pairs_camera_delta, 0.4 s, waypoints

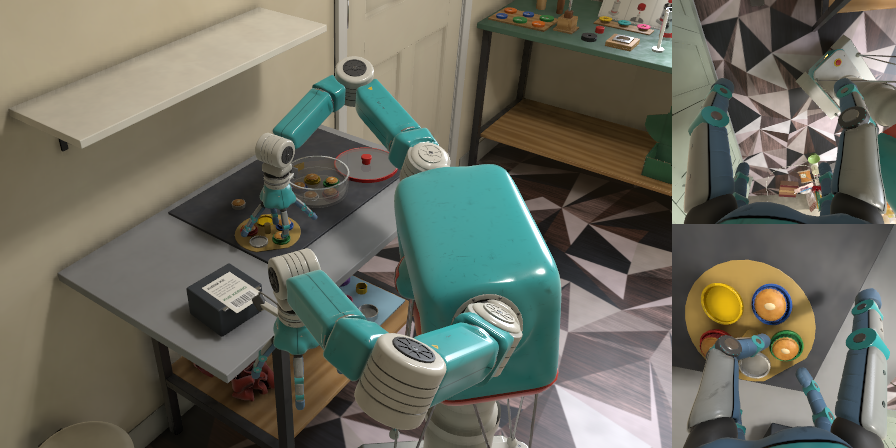R -136 8 1792, 0 81 58, 38 54 -75, 45, tips 0 -29 123, 89 0 114, 0 29 123, -89 0 115. L -64 252 1271, 0 82 58, -8 -58 81, 126, tips 0 73 123, 73 0 123, 0 -73 123, -73 0 123. Base. Camera 1081, 0 -82 -57

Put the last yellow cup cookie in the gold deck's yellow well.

R: position x=-2 y=-78 z=+27 rotation rx=-0.3 ry=+3.1 rz=+2.0 grip=+28 thumb thumb_x=+0 thumb_y=-16 thumb_z=-1 index index_x=+7 index_y=+0 index_z=-6 middle middle_x=+0 middle_y=+17 middle_z=+0 ring ring_x=-6 ring_y=+0 ring_z=-5 | L: rotation rx=+0.0 ry=+0.0 rz=+0.1 | base forward=+0 left=+0 turn_left=+0.0
